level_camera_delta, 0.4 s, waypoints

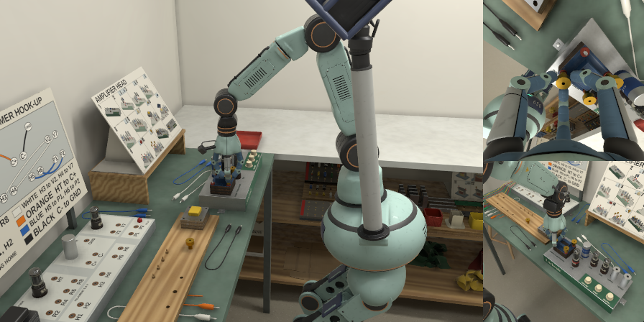R -54 689 1357, 0 100 0, 0 0 100, 25, tips 0 -20 147, 18 11 147, -17 10 146. Base. Camera 1668, -1 42 91, 100 1 0

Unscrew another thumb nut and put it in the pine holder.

R500501500500548500493t500503499i497498499m503498500 B500500500
